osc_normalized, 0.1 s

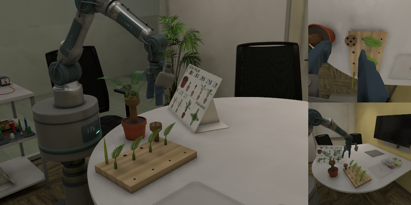R 590 -55 229, -1 0 -100, 82 -57 0, 70. Base. Camera 1189 -1202 652, -45 84 -31, 89 46 -5

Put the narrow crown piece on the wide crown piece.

[-0.012, 0.002, -0.120, 0.000, 0.000, 0.000, -0.57, 0.000, 0.000, 0.000]
